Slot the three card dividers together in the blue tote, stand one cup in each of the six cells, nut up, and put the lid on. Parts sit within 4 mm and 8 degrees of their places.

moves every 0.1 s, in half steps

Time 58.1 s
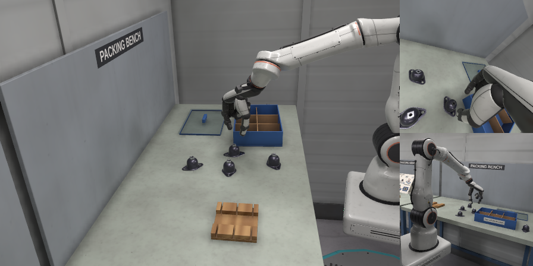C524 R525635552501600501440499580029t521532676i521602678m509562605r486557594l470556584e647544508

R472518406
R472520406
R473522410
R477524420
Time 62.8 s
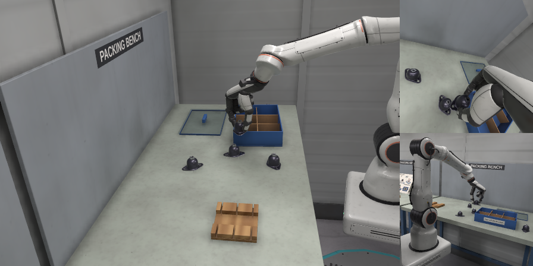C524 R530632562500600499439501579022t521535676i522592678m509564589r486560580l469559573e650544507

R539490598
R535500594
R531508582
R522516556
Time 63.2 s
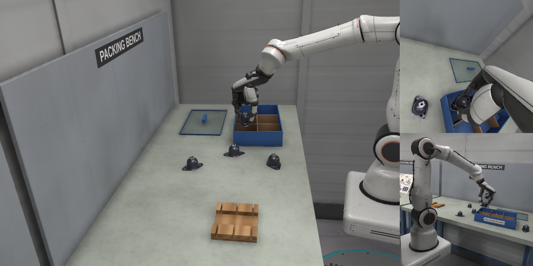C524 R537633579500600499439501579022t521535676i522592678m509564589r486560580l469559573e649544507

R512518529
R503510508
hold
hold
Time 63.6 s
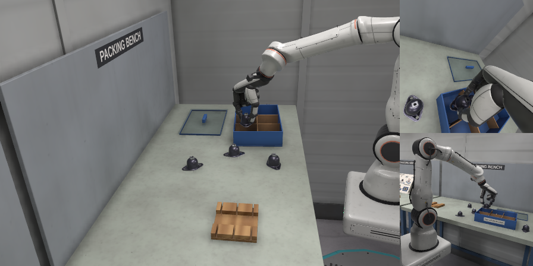C524 R538635583500600500439501580022t521535676i522592678m509564589r486560580l469559573e648544508

R502500499
R502502499
R502520499
R502540499
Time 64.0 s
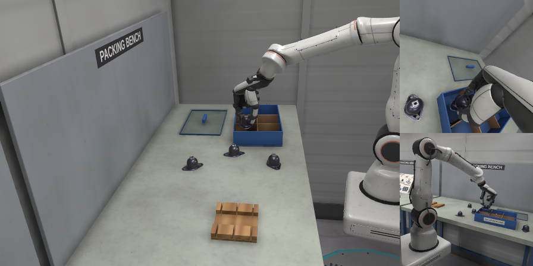C524 R538638583501600500440501580022t521535676i522592678m509564589r486560580l469559573e647544508

R503554500
R503558500
R503554500
R502544499
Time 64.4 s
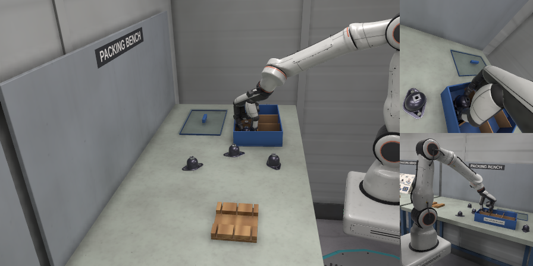C524 R538650583501600500439501580022t521535676i522592678m509564589r486560580l469559573e644544510

R502530499
R502518499t500508498i501492498r500501499
Rt500503500i500497500
Rt500499500i500501500r500499500
Ri500502500r500499500
hold
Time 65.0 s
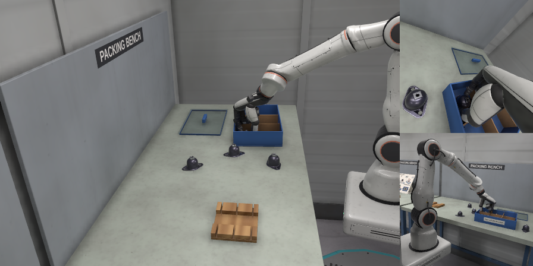C524 R538654583500600500440500580024t521534676i521593678m509564589r486560580l469559573e642545511

R500498500
Rt500499500
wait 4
R502470499
R502438499t500497500i500503500l499500500
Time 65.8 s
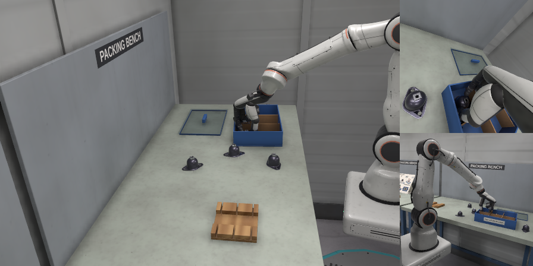C524 R538649583500600500440500580025t521533676i521594678m509564589r486559580l469559573e643544511

R498410497t500495500i500505500m500500501r500500501l499500501
R492410489499498498500t500498500i500506500m500501505r501497504l500499502
R466434468500488500500m500499508r501498509l502496505
R441472444499480498500i500502500m500500508r500499507l502496506
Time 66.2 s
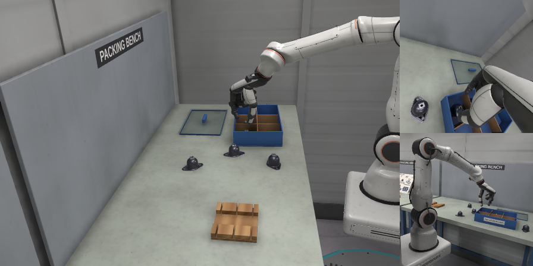C524 R533634578500600500435500576031t521530676i521601678m509564596r487557587l469556577e647544508

R423494430499476498500t500501500m500499508r499500504l501499507
R421502427500476500500m500499504r499500503l501500505
R419506425498476501500m499500503r500500503l500501504
R418510424498474501500m499500503r500500503l500500503
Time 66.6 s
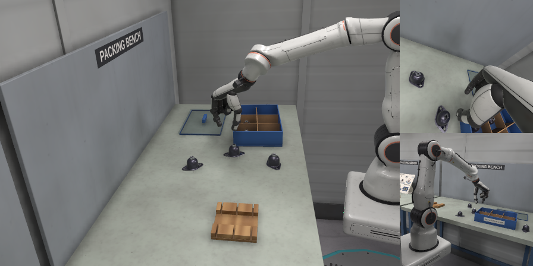C524 R516634562501600501423501563030t521531676i521601678m509563602r486557591l470556583e640545511

R419512425498474501500m500500503r500500503
R418514424498474504500
R421516427498474504500m500499502
R422518429497474502500l501500500
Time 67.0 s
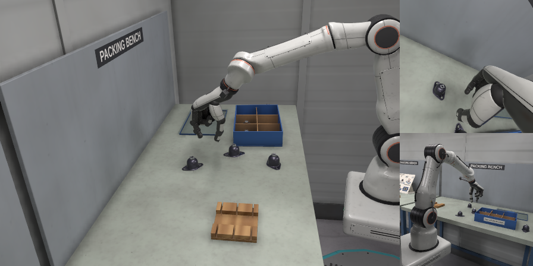C524 R498637546501600501412501547030t521531676i522602678m509562605r486557593l469556585e628547512

R425522429497476502500
R432524436498480504500
R452522456498486504500
R475516476500490503500
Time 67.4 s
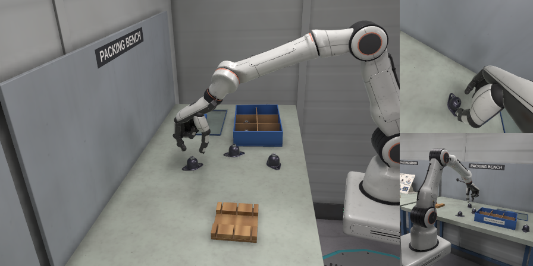C524 R485642534502600501406501535029t521531676i522602678m509562605r486557593l470556585e616551512

R491508492
hold
hold
hold
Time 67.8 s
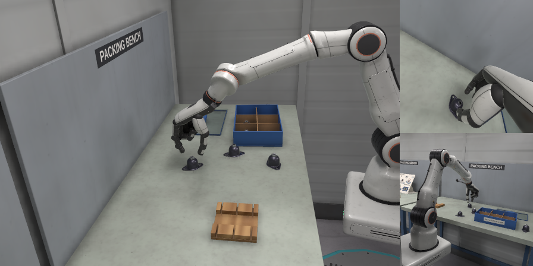C524 R484643533501600501406500533029t521531676i522602678m509562605r486557593l470556585e615551512

R503512500498500501500
R503528500
R503538500
R503538500
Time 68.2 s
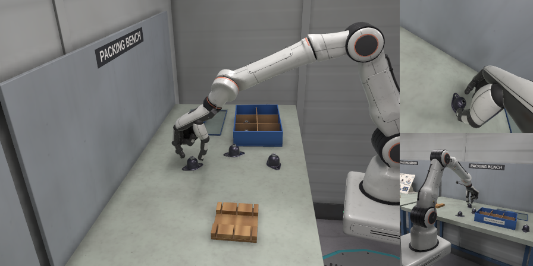C524 R484650533500600500406500533029t521531676i522602678m509562605r486557593l470556585e614551512

R503534500
R501524502t500502500i500498500
R503512500t500504500i500496500
R503504500t500504500
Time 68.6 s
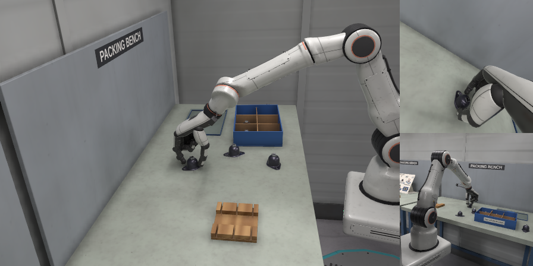C524 R484655533500600500406500533025t521534676i522599678m509562605r486557593l470556585e612552513

Rt500504500i500496500
Rt500503500i500496500
Rt500498500i500496500
Ri500496500
Rt500502500i500498500
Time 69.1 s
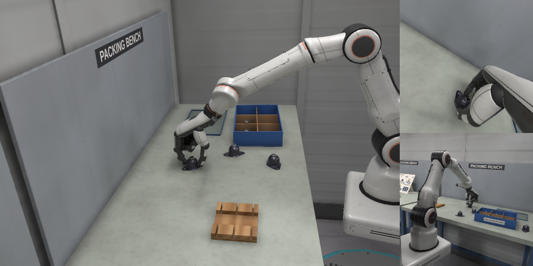C524 R484655533500600500406500533024t521534676i522595678m509562605r486557593l470556585e612552513

Rt500509499i500494499m500500497r500500497l500500497
Rt501513497i501490497m500500495r500500496l501500496
Ri501489497r500500496
Rt501513498i501488497m500500495r500500496l501501496
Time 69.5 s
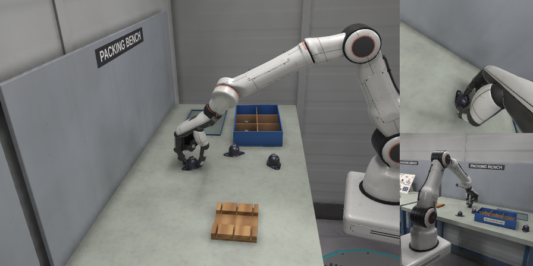C524 R484655533500600500406500533020t522537676i522594678m509562600r486557589l470556581e612552513

Rm500500496r500500496
Rm500500496r500501496l500501497
Rm500500496r500501496l500501497
R501490502m500500496r500501496l500501497
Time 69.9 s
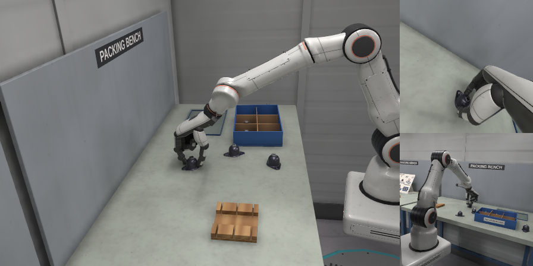C524 R484655533500600500406500533020t522537677i522594678m509562595r486558585l470557577e612552513

R504474502m500500496r499501496l500501497
R513454510500496500500m500501496l500501497
R531440524500490500500t500512497r499502498
R547438540500484500500
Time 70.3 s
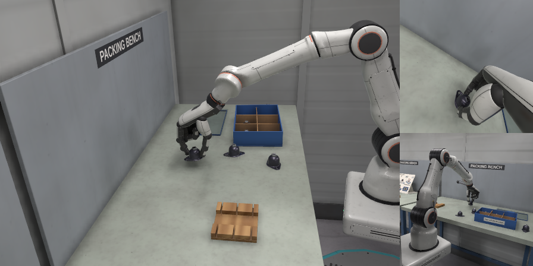C524 R488645537500600501404500529020t521538677i521595678m509563590r486559580l469559573e617550513

R560448550498478501500m500501499r500502499l500501499
R569458559497474500500
R573468565499474498500
R576474565499472498500
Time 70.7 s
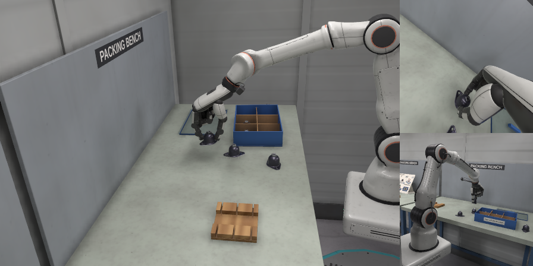C524 R503637550500600501401499510021t521538677i521595678m509564589r486560580l469560572e629547514

R577478567499472498500
R577482567499472498500
R579486569499472498500
R577488567499472498500
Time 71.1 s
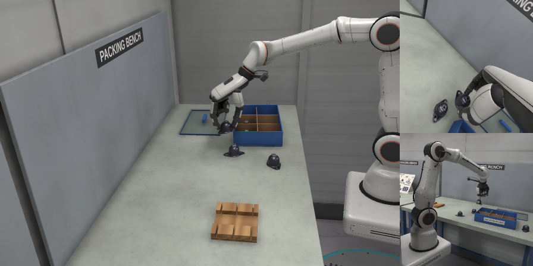C524 R519633564499600501401499489021t521538677i521594678m509564589r486560580l469560572e635546516

R579492569499472498500
R579494569499472496500
R580496570499470496500
R579498569499470496500
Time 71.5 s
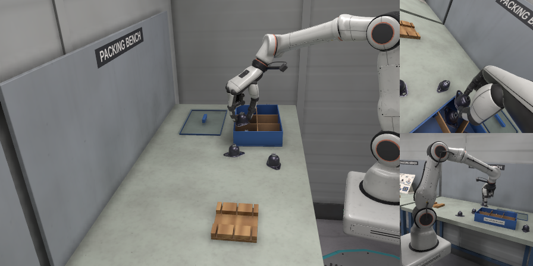C524 R536632579498600501406499467021t521537677i521594678m509564589r486560580l469560572e636546520

R580500570499472496500
R579502569499472496500
R580504570498472497500
R577508567498472497500
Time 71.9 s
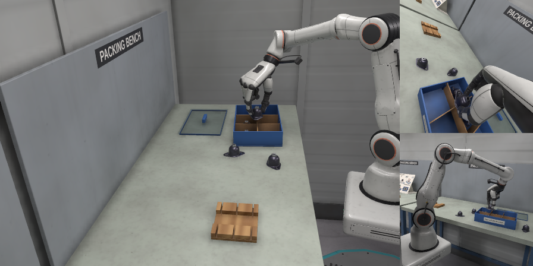C524 R551632592498600501413499450021t521537677i521594678m509564589r486560580l469560572e635548529

R572512563499474496500
R557512550499478496500
R540512533499486496500
R522510516499492496500
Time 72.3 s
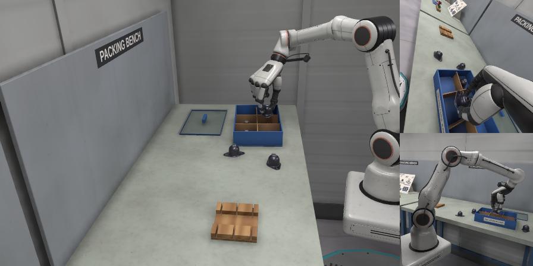C524 R563635603498600500423499437021t521537677i521594678m509564589r486560580l469560572e633551538

hold
R503500500500500497500
hold
hold
hold
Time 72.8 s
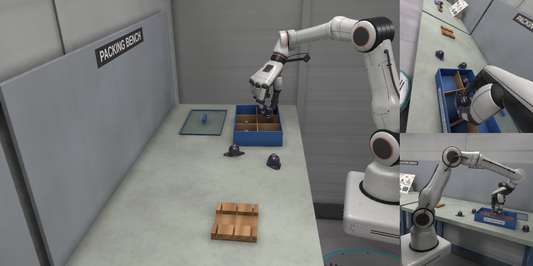C524 R564636604500600500423500436021t521537677i521594678m509564589r486560580l469560572e633552539

hold
R502498496
hold
R500498497
Rt499512497r499501499
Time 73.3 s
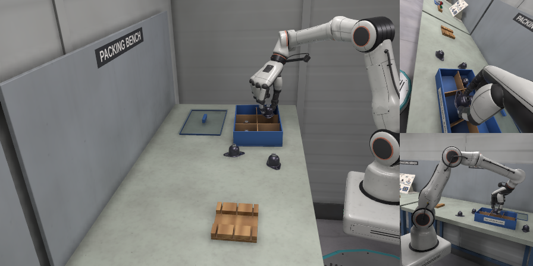C524 R564636603500600500423500436021t521537677i521594678m509564589r486560580l469560572e633552538

hold
R502502499
R502518499
R502538499
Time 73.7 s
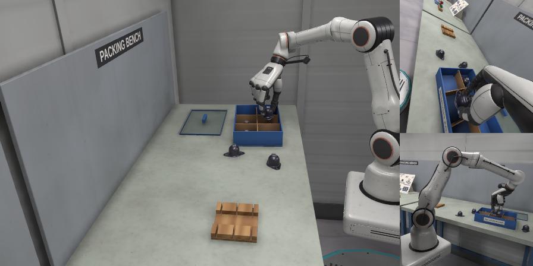C524 R564637603500600500423500436021t520538676i521595678m509564589r485561579l469560572e633552539

R500554500
R502560499
R502552499
R502542499
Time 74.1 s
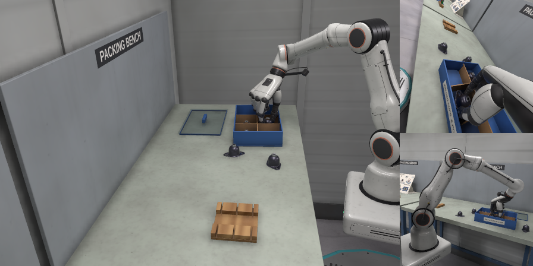C524 R564651604500600500423500436021t520537676i521595678m509564589r485561579l469560572e631553542

R502526499
R502514499t501509498i502491498
R502504499t500503499i500497499
R502500499t500499500i500501500
Rt500498500i500501500
